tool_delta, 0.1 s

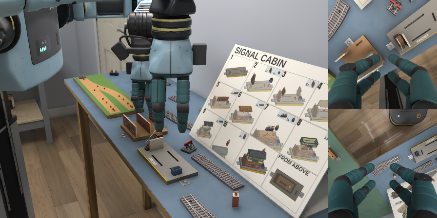R 10 218 494, 0 100 0, 5 0 100, 27, tips 19 -22 131, 19 22 131, -19 22 131, -19 -22 131. L -52 336 849, 2 100 -1, -17 0 -98, 13, tips 19 18 132, 19 -11 130, -19 -11 131, -19 18 131. Base. Camera 1310, 0 38 93, 100 1 0

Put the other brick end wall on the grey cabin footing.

R500500500500500500499t500500499i500500500m500500500r500500500 L490438500500498552499t500500499i500499500m500500500r500499500 B500500500
